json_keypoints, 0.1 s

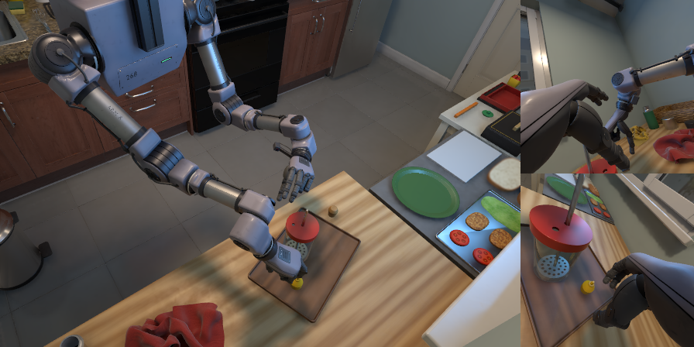R 672 -87 122, -1 0 -100, 82 57 -1, 52, tips 15 13 124, 23 80 125, 5 80 125, -11 40 66, -27 38 59. L 566 36 247, 22 -82 -54, -45 40 -80, 96, tips 15 12 123, 26 -106 124, 5 -106 125, -11 -40 66, -27 -38 59. Base. Camera 855 -506 998, -39 55 -74, 77 63 7
{"right": {"points": [672.6, -86.7, 242.1, 642.6, -107.4, 122.3, 701.3, -66.3, 121.9], "thumb": [15.0, 13.4, 124.2], "index": [23.5, 79.9, 125.2], "middle": [5.0, 80.3, 125.2], "ring": [-11.3, 40.1, 66.1], "little": [-27.1, 37.8, 59.1]}, "left": {"points": [540.2, 133.5, 311.1, 540.5, 59.0, 200.6, 592.4, 12.2, 293.2], "thumb": [15.5, 12.2, 123.0], "index": [26.0, -106.0, 124.0], "middle": [5.0, -106.5, 125.2], "ring": [-11.3, -40.0, 66.1], "little": [-27.1, -37.8, 59.2]}, "base": [0.0, 0.0, 0.000]}

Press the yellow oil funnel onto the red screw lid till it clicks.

{"right": {"points": [672.7, -87.7, 242.1, 642.6, -108.4, 122.3, 701.3, -67.3, 121.9], "thumb": [15.1, 13.4, 124.2], "index": [23.6, 79.8, 125.2], "middle": [5.0, 80.0, 125.1], "ring": [-11.3, 40.1, 65.4], "little": [-27.1, 37.8, 59.0]}, "left": {"points": [540.2, 132.8, 310.9, 540.5, 58.2, 200.4, 592.4, 11.4, 293.0], "thumb": [15.4, 12.0, 123.1], "index": [25.6, -105.9, 124.0], "middle": [5.0, -106.4, 125.2], "ring": [-11.2, -40.0, 66.0], "little": [-26.8, -37.9, 59.1]}, "base": [7.9, -22.6, 0.088]}
